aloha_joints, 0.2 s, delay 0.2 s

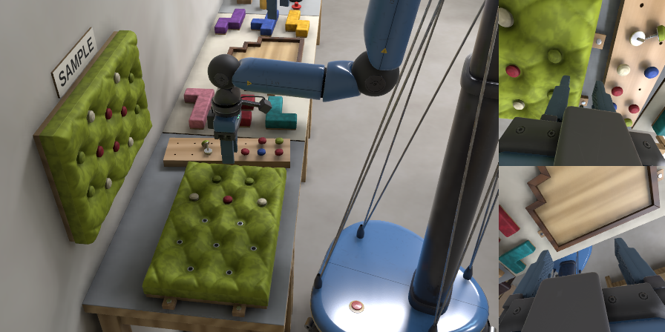R joints 6 14 100 0 -114 -6, 505 -259 219, 0 0 -100, 0 -100 0, 94. L joints 14 -1 95 0 -93 1, 418 299 85, 0 1 -100, 26 -97 -1, 36. Torso joints 845. Base. Camera -65 1231 886, 33 -71 -63, -92 -40 -3
[0.238, -0.024, 1.656, -0.006, -1.628, 0.020, 0.38, 0.101, 0.243, 1.750, -0.001, -1.994, -0.101, 1.00, 0.845, 0.000, 0.000, 0.000]

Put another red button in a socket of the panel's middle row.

[-0.052, -0.110, 1.739, -0.003, -1.627, 0.310, 0.38, 0.101, 0.242, 1.752, 0.000, -1.994, -0.101, 1.00, 0.845, 0.000, 0.000, 0.000]
